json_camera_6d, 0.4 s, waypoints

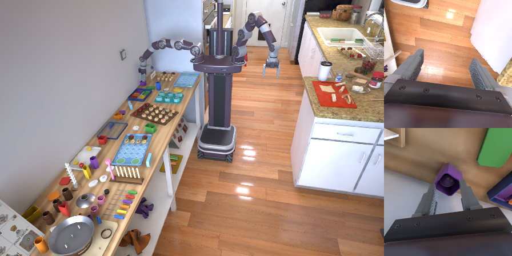R -501 -500 2622, -12 79 60, 32 61 -73, 46. L 621 -416 2023, 5 81 58, 97 10 -21, 94. Base. Camera 1154, -5 -81 -58
{"right": {"position": [-0.501, -0.500, 2.622], "rotation": [0.939, -0.104, 0.326, 0.320, 0.606, -0.728], "gripper": 0.046}, "left": {"position": [0.621, -0.416, 2.023], "rotation": [0.229, -0.573, 0.787, 0.972, 0.096, -0.213], "gripper": 0.094}, "base": [0.000, 0.000, 0.000]}

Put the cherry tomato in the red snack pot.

{"right": {"position": [-0.492, -0.490, 2.555], "rotation": [0.699, -0.376, 0.608, 0.713, 0.422, -0.560], "gripper": 0.046}, "left": {"position": [0.621, -0.416, 2.023], "rotation": [0.229, -0.573, 0.787, 0.972, 0.096, -0.213], "gripper": 0.094}, "base": [0.000, 0.000, 0.000]}
